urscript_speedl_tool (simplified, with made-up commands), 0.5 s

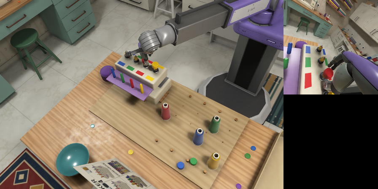R -74 782 758, 0 100 0, -19 0 98, 38, tips 15 21 122, 24 74 123, 6 75 122, -8 30 76, -18 31 67. Base. Camera 1037, -9 81 58, 99 11 0

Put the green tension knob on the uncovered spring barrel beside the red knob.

speedl(in_tool([-0.004, -0.022, -0.044, 0.01, 0.01, -0.12]), a=5)
rq_move(140)
set_thumb([0.001, -0.004, 0.000])
set_index([0.000, 0.003, 0.000])
set_middle([0.000, 0.004, 0.000])
set_ring([0.000, 0.000, 0.000])
set_little([0.000, 0.002, 0.004])
set_base([0.000, 0.000, 0.000])
